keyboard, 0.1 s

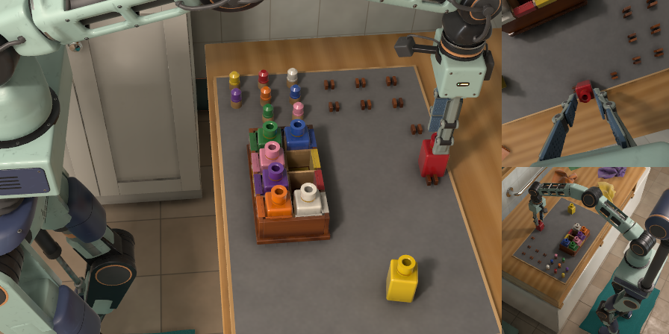R 309 934 885, 1 100 0, 0 0 100, 40. Base. Camera 1037, 0 76 65, 100 0 0

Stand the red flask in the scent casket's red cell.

> f3 w1
